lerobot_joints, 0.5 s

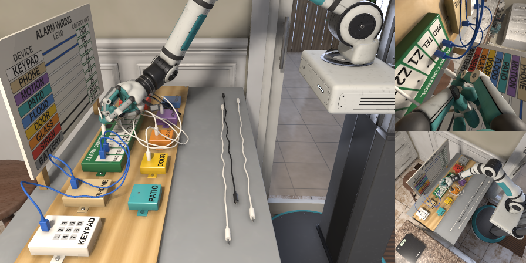R joints 3 52 97 115 50 -105, 767 144 962, 64 67 -39, 70 -28 66, 16, tips 0 32 87, 4 -5 142, -5 -9 126, -5 2 141, 18 5 103. Torso joints 734. Base. Camera 459 944 1377, 4 -87 -49, -100 -4 -1
{"j1.pos": 2.5, "j2.pos": 52.3, "j3.pos": 96.5, "j4.pos": 114.6, "j5.pos": 50.0, "j6.pos": -105.0, "grip.pos": 10, "thumb_x.pos": 0.0, "thumb_y.pos": 31.8, "thumb_z.pos": 87.0, "index_x.pos": 4.3, "index_y.pos": -5.1, "index_z.pos": 141.8, "middle_x.pos": -4.9, "middle_y.pos": -8.8, "middle_z.pos": 126.1, "ring_x.pos": -5.1, "ring_y.pos": 1.6, "ring_z.pos": 141.3, "little_x.pos": 18.0, "little_y.pos": 4.7, "little_z.pos": 103.3, "t1.pos": 733.8, "forward.pos": 0.0, "left.pos": 0.0, "turn_left.pos": 0.0}

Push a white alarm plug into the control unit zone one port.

{"j1.pos": 1.2, "j2.pos": 53.7, "j3.pos": 97.2, "j4.pos": 118.8, "j5.pos": 49.1, "j6.pos": -112.0, "grip.pos": 14, "thumb_x.pos": 0.0, "thumb_y.pos": 27.8, "thumb_z.pos": 100.1, "index_x.pos": -8.4, "index_y.pos": 2.3, "index_z.pos": 131.0, "middle_x.pos": -12.4, "middle_y.pos": -17.0, "middle_z.pos": 111.1, "ring_x.pos": 4.0, "ring_y.pos": -5.5, "ring_z.pos": 133.7, "little_x.pos": 19.8, "little_y.pos": 6.4, "little_z.pos": 93.3, "t1.pos": 733.8, "forward.pos": 0.0, "left.pos": 0.0, "turn_left.pos": 0.0}
